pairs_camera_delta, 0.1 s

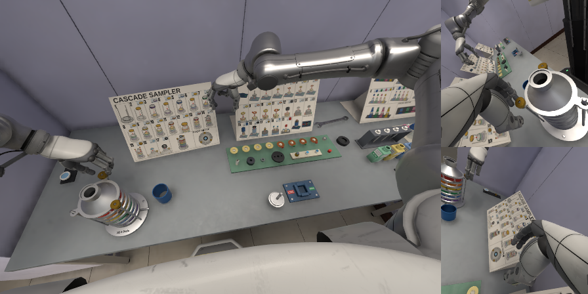R 12 -148 615, 0 59 81, -93 -29 21, 57, tips 13 14 134, 25 88 136, 7 88 135, -11 44 71. L -392 77 530, 1 59 81, -98 16 -11, 32, tips 15 -28 134, 25 -79 136, 7 -74 135, -11 -44 71. Base. Camera 1483, 0 -59 -81

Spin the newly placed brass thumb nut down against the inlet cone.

R: position x=+0 y=+1 z=-3 rotation rx=+0.2 ry=+0.0 rz=+0.0 grip=-1 thumb thumb_x=+0 thumb_y=+0 thumb_z=+0 index index_x=+0 index_y=+0 index_z=+0 middle middle_x=+0 middle_y=-1 middle_z=+0 ring ring_x=+0 ring_y=+0 ring_z=+0 | L: position x=+15 y=+19 z=-14 rotation rx=-0.1 ry=-0.1 rz=+0.3 grip=-3 thumb thumb_x=+0 thumb_y=-1 thumb_z=+0 index index_x=+0 index_y=+6 index_z=-1 middle middle_x=+0 middle_y=+0 middle_z=+0 ring ring_x=+0 ring_y=+0 ring_z=+0 | base forward=+0 left=+0 turn_left=+0.0
